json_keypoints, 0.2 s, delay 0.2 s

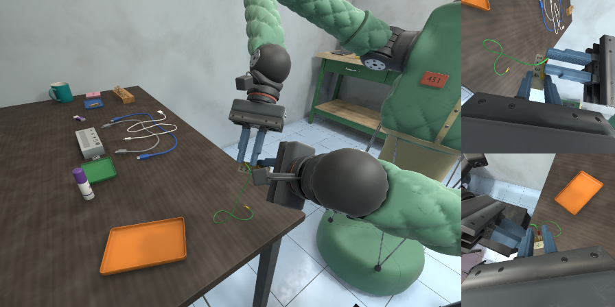R 872 -207 185, 55 27 -79, 42 -91 -1, 18. L 853 -180 160, -22 -83 -51, -59 -30 75, 24. Camera 1161 53 454, -57 -61 -55, -74 67 1
{"right": {"points": [805.7, -239.1, 280.1, 864.0, -190.0, 185.6, 880.1, -224.2, 185.2]}, "left": {"points": [879.1, -80.1, 221.4, 839.9, -186.7, 176.8, 866.0, -173.5, 144.0]}}

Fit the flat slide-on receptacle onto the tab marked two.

{"right": {"points": [803.6, -240.6, 284.7, 861.5, -190.2, 190.3, 878.6, -226.8, 189.9]}, "left": {"points": [879.2, -80.1, 221.1, 846.9, -183.1, 167.7, 858.8, -177.2, 152.8]}}
